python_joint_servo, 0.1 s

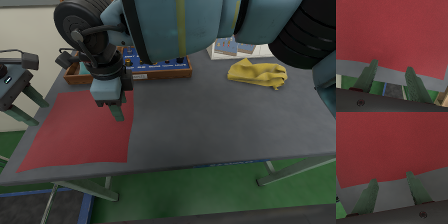R joints 143 -3 -99 82 -71 80 -9, 477 105 56, 1 5 -100, 100 2 1, 51. L joints 147 64 -104 113 -78 89 -42, 477 323 55, 0 -5 -100, -100 0 0, 50. Torso joints 262. Base. Head -4 53. Camera 231 -5 353, 60 -4 -80, -7 -100 0
right.servo_j([2.500, -0.055, -1.732, 1.424, -1.243, 1.396, -0.153])
right.gripper.move(0.051)
left.servo_j([2.566, 1.125, -1.819, 1.974, -1.359, 1.558, -0.737])
left.gripper.move(0.050)
torso.move(0.262)
base.move(0.000, 0.000, 0.000)
head.move(-0.069, 0.926)

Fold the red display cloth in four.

right.servo_j([2.497, -0.055, -1.735, 1.424, -1.246, 1.393, -0.153])
left.servo_j([2.560, 1.126, -1.820, 1.976, -1.364, 1.552, -0.737])
